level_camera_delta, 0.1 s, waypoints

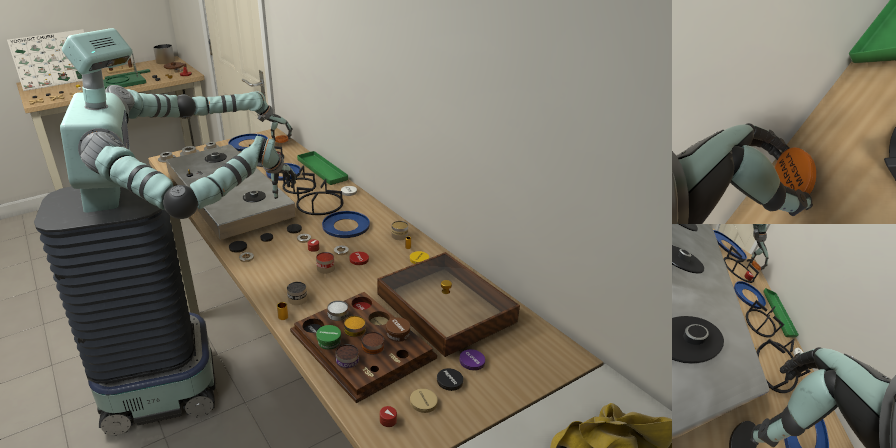R -202 840 1644, 0 100 0, 50 0 86, 69, tips 12 -2 104, 20 79 106, 6 80 105. L -274 942 2344, 0 100 0, -92 0 -38, 52, tips 13 -6 105, 20 -71 105, 5 -71 105. Base. Camera 969, -2 51 86, 100 4 0

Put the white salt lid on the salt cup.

R500500500500500501501t500500500i500499500m500500500 L500479499500500500486t501481498i499509499m500510498 B500501500
